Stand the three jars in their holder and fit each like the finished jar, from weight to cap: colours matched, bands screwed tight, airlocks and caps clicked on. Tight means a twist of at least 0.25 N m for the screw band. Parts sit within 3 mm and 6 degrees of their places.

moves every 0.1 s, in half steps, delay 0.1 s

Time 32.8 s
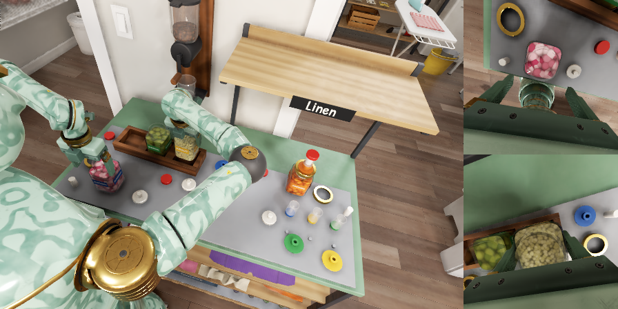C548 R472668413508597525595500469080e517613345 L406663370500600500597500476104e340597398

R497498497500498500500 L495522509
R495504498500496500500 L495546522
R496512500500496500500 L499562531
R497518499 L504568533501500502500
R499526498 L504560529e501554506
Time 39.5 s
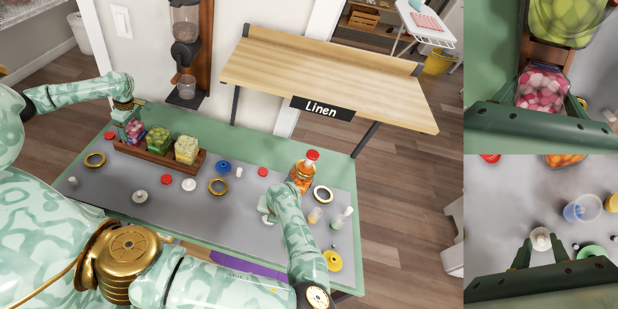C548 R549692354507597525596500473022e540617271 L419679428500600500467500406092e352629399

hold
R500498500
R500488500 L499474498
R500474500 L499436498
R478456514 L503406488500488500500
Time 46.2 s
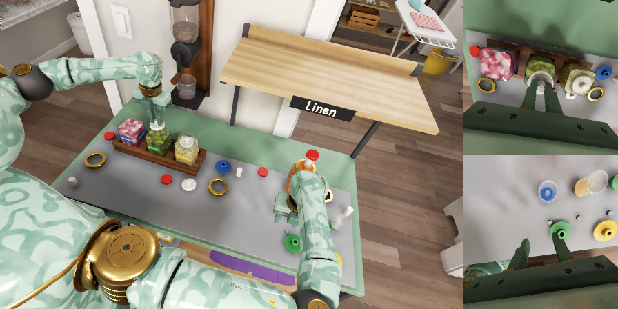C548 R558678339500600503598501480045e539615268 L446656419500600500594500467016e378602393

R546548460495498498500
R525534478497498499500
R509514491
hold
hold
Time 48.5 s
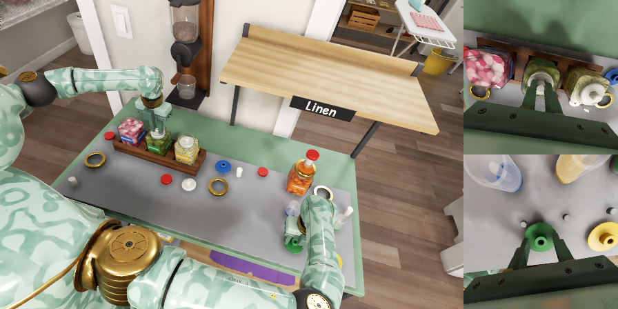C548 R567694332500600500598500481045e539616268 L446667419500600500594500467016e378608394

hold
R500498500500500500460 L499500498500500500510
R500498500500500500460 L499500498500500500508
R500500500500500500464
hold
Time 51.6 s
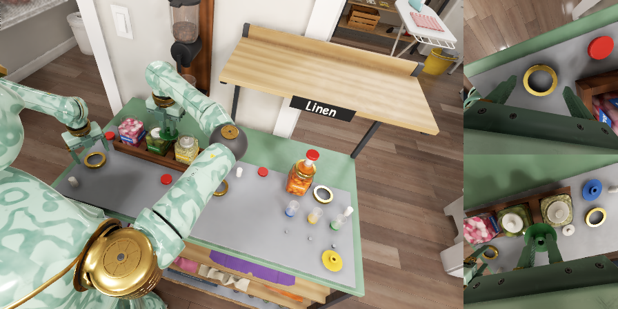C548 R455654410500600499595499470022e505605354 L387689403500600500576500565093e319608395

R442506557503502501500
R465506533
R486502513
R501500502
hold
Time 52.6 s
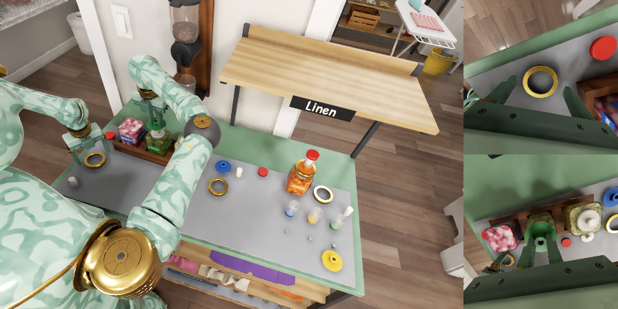C548 R444657420503600508595500469022e489606362 L387692403500600500576500565093e319609395

R500514496509454491500 L499524498
R499510498500440489500e506530499 L500512500
R500508496495432489500
R500506496490428491500
R501506497482428495500
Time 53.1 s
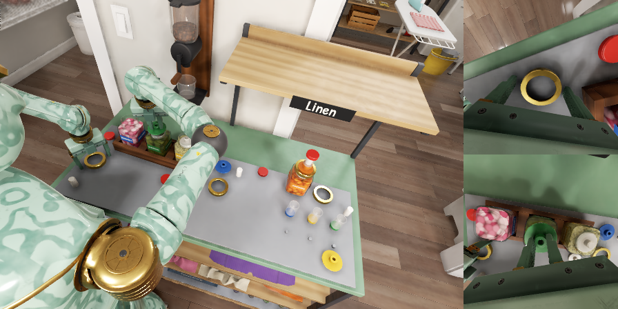C548 R444660419504599515598493518022e494612360 L387696403501600500576499565093e320613395

R500508500478434499500
R501506502477446502500
R503504501486468502500
R502504499494488501500
R501504497497498499500
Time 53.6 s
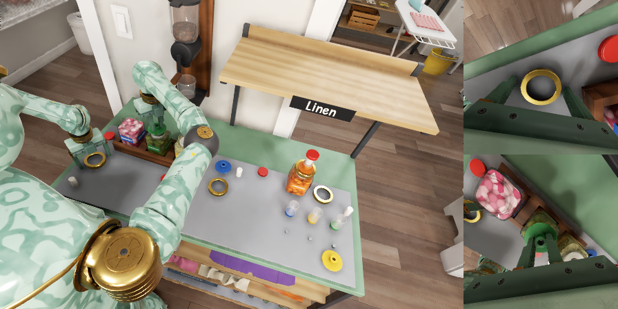C548 R444661420499600501579500561022e489616362 L387696403501600500576499565093e320613395

hold
hold
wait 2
L502500499
hold
hold
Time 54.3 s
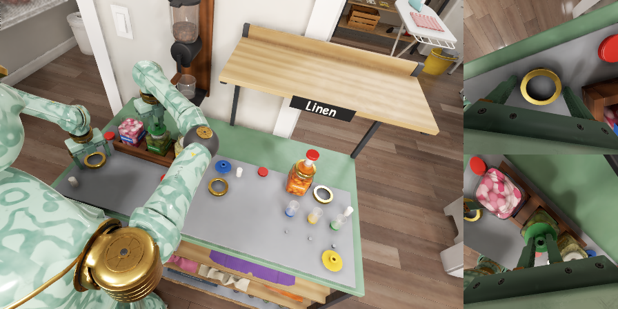C548 R444661420499600501579500562022e489616362 L387696403501600500576499565093e320613395

hold
R500500500500500500500
hold
L500498500
hold
R500498500500500500500
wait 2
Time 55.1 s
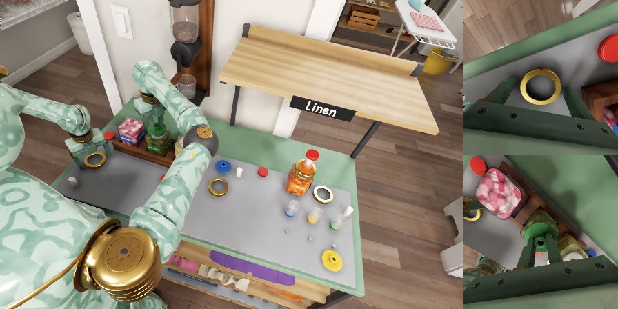C548 R444661420499600500578500562022e489616362 L387696403501600500576499565093e320613395

hold
R499500498500500500512 L500500500501500502460
L500500500501500502460
L500500500500500500460
L499498498500500500490
R500494500 L499494498500500500490
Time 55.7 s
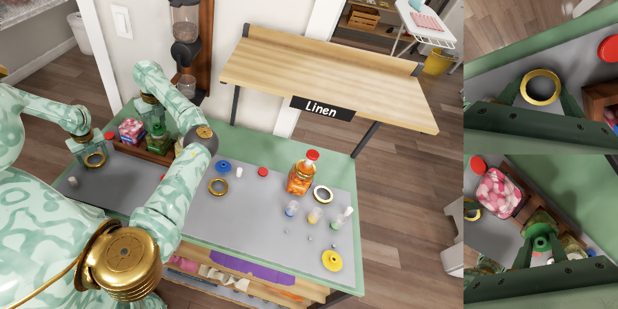C548 R444661420499600500578501562034e489616362 L387697403500600500576500565073e320613395

R502482499499502498500 L501482497500500500490
R509470490501506497500 L502462499
R536474453503514501500 L506428499500496500500
R569486419503522503500 L516400502498490501500
R591496405503528503500 L533388505498488501500
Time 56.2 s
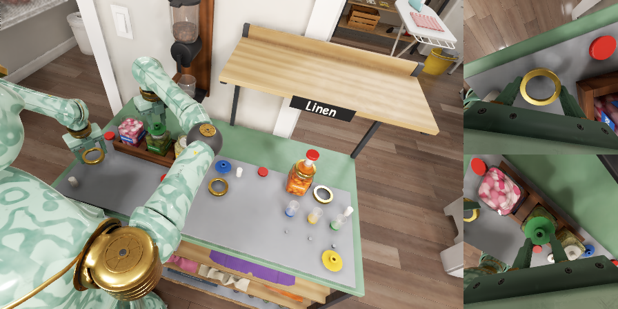C548 R447657416500600501582499558034e494612360 L387688404500600501575499566073e319608395

R599502408503530503500 L551390510500490500500
R606506418503530503500 L567402518500490500500
R612508428502530504511 L584416522500488500500
R619510434502528504500e581516398 L597434527500488500500
R623510441503528503513e569518395 L607450529499490498500
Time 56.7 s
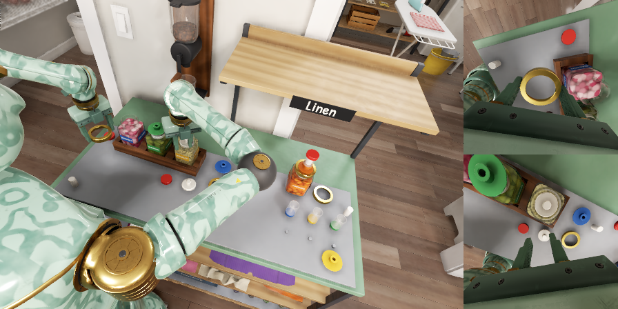C548 R474657394498600507594499534043e525612337 L402661407499600500567500574073e332591395

R625510446504530500500e557514393 L612464531501490497500
R627510452504530500500 L612478531502490499500
R629510455504530500500 L608492531502490499500
R628512458504530500500 L601502529501490497500
R626512459504530498500 L583510524501492497500
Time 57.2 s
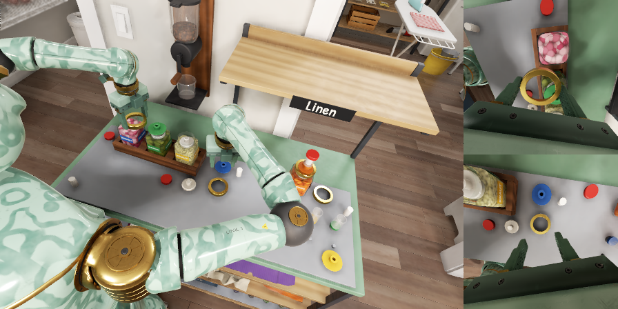C548 R508660380499599512600500507056e539616308 L432653415499600499560501580073e363589394

R627512461504530498500 L561514519504494498500
R630512462505528498500 L531510510
R629514460505528498500
R626516459505530498500
R627518461505530498500 L498500501
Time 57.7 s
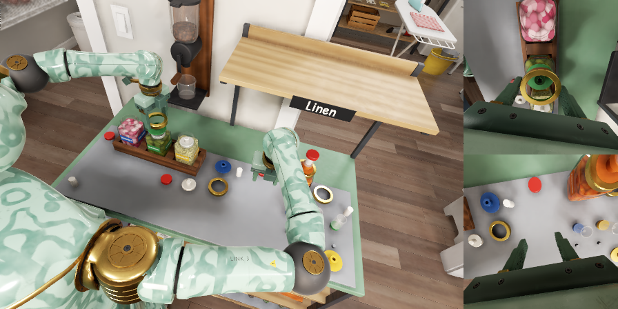C548 R543664369503599516598500480056e542617288 L446655419500600500556500583073e379595391

R627520461505528498500
R627520456505530496500
R625520455505530496500
R624520453506530495500
R620520455506528495500
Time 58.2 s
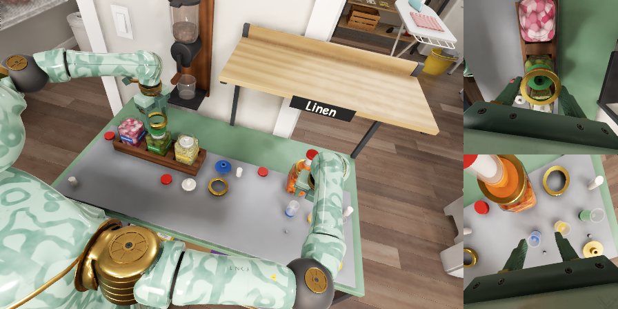C548 R577670358509598519589500454056e542617282 L446655419500600500556500583073e379595391

R614516456505526496500
R593510463503522497500
R568504472502518495500
R536500486
R510498498
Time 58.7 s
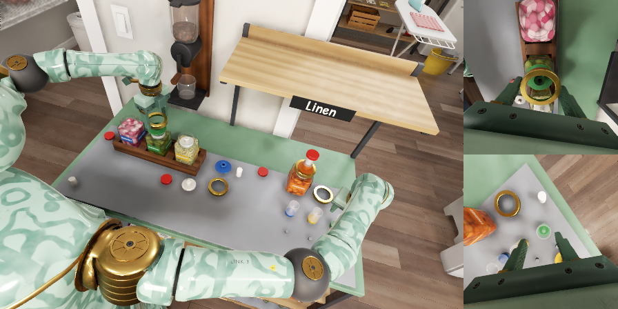C548 R605674347516597519576500435056e542619287 L446655419500600500556500583073e379595391

hold
hold
hold
R501502502 L497502499
R502512510 L497514499
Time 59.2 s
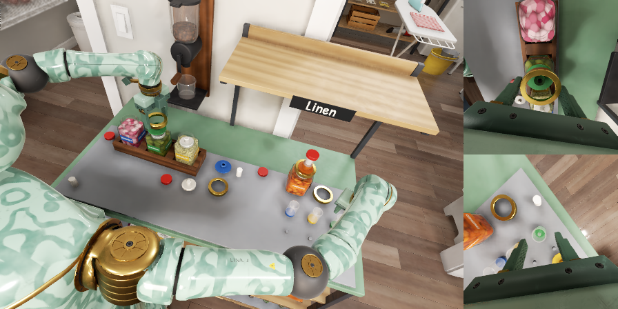C548 R606674347517597519576500435056e542619288 L446655419500600500556500583073e379595391

R503524516e500502524 L496530500
R503538512 L496536500
R502546504 L497534499
R500542500 L499526498
R500530500 L499518498
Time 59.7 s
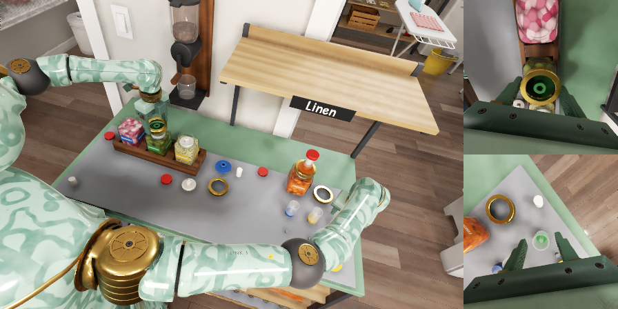C548 R607682349517597519576500435056e542621293 L445662419500600500556500583073e378598392

R498514501 L500512500
hold
hold
R500500500
L499502503500506500500
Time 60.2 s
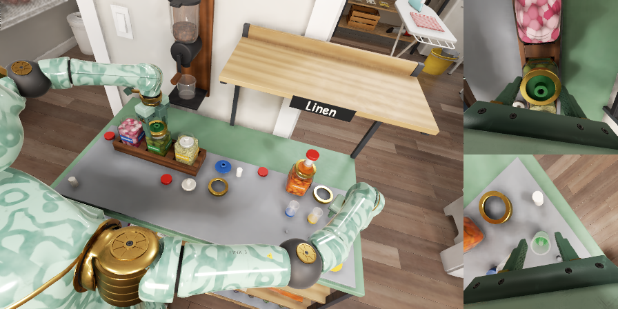C548 R607686349517597519576500435056e541623293 L445664419500600500556500583073e378599392

L499504503500544500500
L499504503500586500500
L499504503500606500500
L499506503500608500500
L499506503501608502500
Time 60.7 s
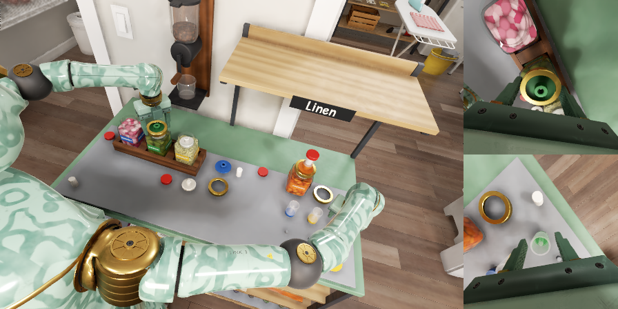C548 R607686349517597519576500435056e541623293 L445664419500600500590500543073e377603393

L499506503501610502500
L499506503501610502500
L498506501503608501500
L498506501503608501500
L498508501501610502500
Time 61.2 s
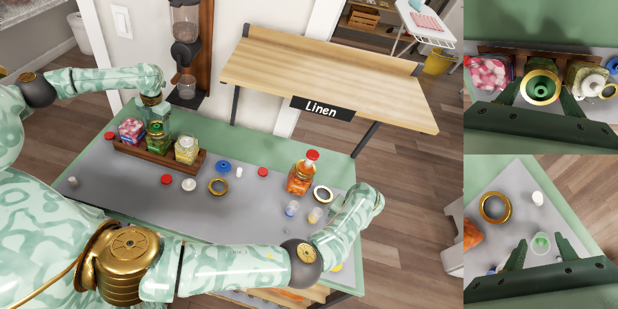C548 R607686349517597519576500435056e541623293 L446664419501600500584499446073e377610394

L498508501501610502500
L498508501503610501500
L498508501503610501500
L498508501503608501500
L496510500503608501500
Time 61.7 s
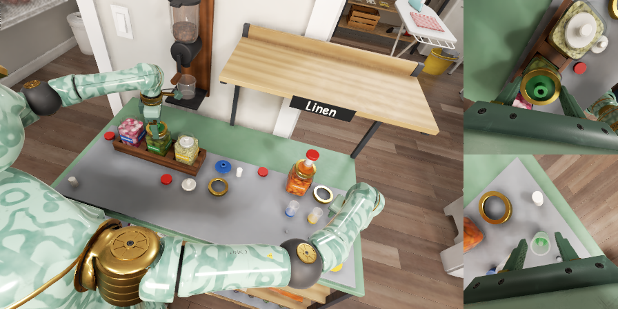C548 R607686349517597519576500435056e541623293 L446664419500600499498499400073e378616394

L496510500502610499500
R500498500 L496510500502610499500
L497510499502610499500
L496510500502610499500
L496512500502608499500
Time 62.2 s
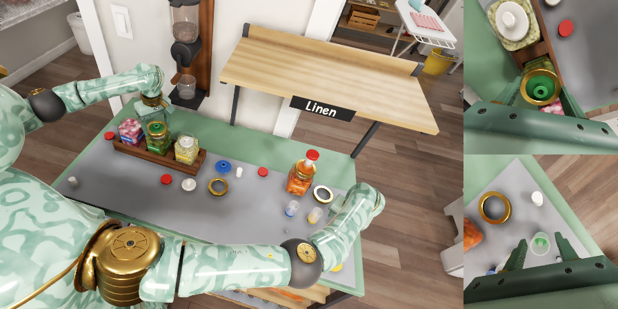C548 R607686349517597519576500435056e541623293 L446664419500600499414499449073e379622393

L496512500499608498500
L496512500499610498500
L497512499499610498500
L497512499499610498500
L496514500499610498500
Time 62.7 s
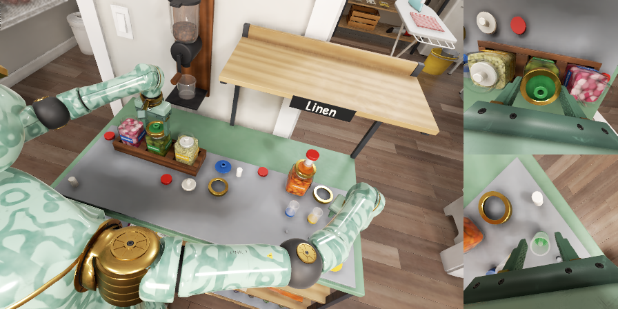C548 R607686349517597519576500435056e541623293 L446664419499600500411499546073e381627392

L496514500497610499500
L496514500497608499500
L495514498497594499512
L495514498497522499500
L497508499497442499500
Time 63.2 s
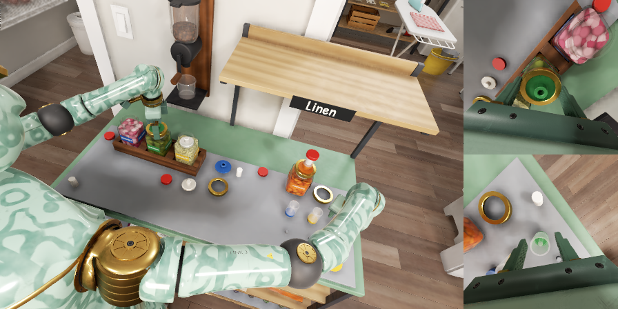C548 R607686349517597519576500435056e541623293 L446665419500600501489499599084e383632390

L499496498498404501500
L501496497500396500500
L502498499500396500500
L500498500500396500500
L498498501500396500500
